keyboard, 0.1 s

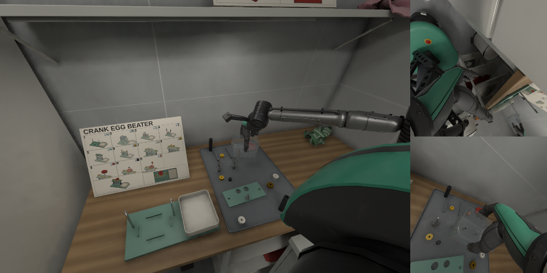R 170 436 553, 2 100 0, 10 -1 100, 70, tips 15 4 125, 24 89 125, 7 89 125, -10 42 56, -22 41 51. L -344 667 11, 55 -18 82, -6 -98 -18, 96, tips 15 12 123, 21 -106 124, 4 -106 125, -13 -107 122, -28 -104 102. Base. Head -34 36. Camera 1502, 0 59 81, 100 0 0

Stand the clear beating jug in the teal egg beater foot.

R> a19 r4 s13 q1 x15
